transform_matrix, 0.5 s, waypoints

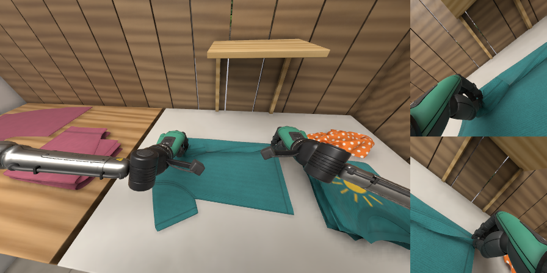R 580 -172 833, 42 1 -91, 91 0 42, 0, tips 15 43 123, 22 53 126, 3 49 126, -12 48 122, -28 50 109. L 515 151 840, 41 1 -91, -91 0 -41, 0, tips 15 -52 119, 22 -58 126, 3 -56 125, -12 -51 122, -28 -53 109. Base. Camera 201 14 1194, 74 13 -66, 15 -99 -4
right matrix: -0.008 0.909 0.416 0.580 1.000 0.004 0.011 -0.172 0.008 0.416 -0.909 0.833; gripper: 0.000; thumb: 0.015 0.043 0.123; index: 0.022 0.053 0.126; middle: 0.003 0.049 0.126; ring: -0.012 0.048 0.122; little: -0.028 0.050 0.109
left matrix: 0.006 -0.910 0.413 0.515 -1.000 -0.004 0.007 0.151 -0.004 -0.414 -0.910 0.840; gripper: 0.000; thumb: 0.015 -0.052 0.119; index: 0.022 -0.058 0.126; middle: 0.003 -0.056 0.125; ring: -0.012 -0.051 0.122; little: -0.028 -0.053 0.109
base: 0.000 0.000 0.000

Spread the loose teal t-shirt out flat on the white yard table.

right matrix: -0.007 0.938 0.346 0.572 1.000 0.004 0.009 -0.172 0.007 0.346 -0.938 0.829; gripper: 0.036; thumb: 0.015 0.022 0.124; index: 0.021 0.072 0.125; middle: 0.004 0.072 0.125; ring: -0.013 0.071 0.122; little: -0.028 0.074 0.109
left matrix: 0.006 -0.938 0.346 0.504 -1.000 -0.005 0.005 0.151 -0.003 -0.346 -0.938 0.835; gripper: 0.037; thumb: 0.015 -0.021 0.124; index: 0.021 -0.072 0.125; middle: 0.004 -0.072 0.125; ring: -0.012 -0.072 0.122; little: -0.029 -0.072 0.109
